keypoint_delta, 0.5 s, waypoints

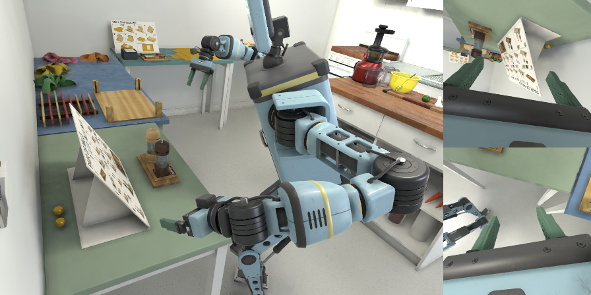R -77 437 1365, -26 87 -41, -85 0 53, 66. L -36 495 547, -62 50 60, -70 -1 -71, 110. Base. Camera 678, 5 49 87, 99 -11 0

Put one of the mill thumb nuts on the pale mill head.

R500500500500501502500501502 L500499501501501500500501500 B500543421
